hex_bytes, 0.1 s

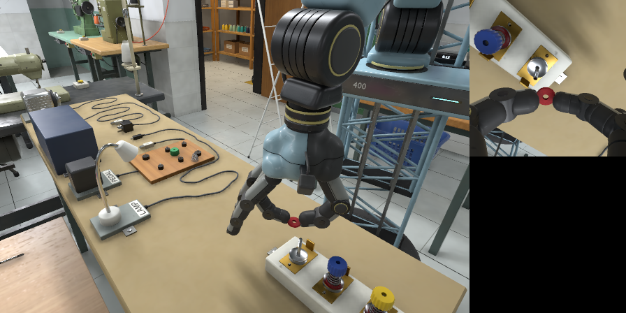R 98 330 368, 0 100 1, -98 0 21, 14, tips 0 -21 158, 30 95 176, 0 15 160, -30 95 176. Camera 438, 0 49 87, 100 0 0

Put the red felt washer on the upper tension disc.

83F7CA84480B7F782CFFF800800800800800800800800800800800800
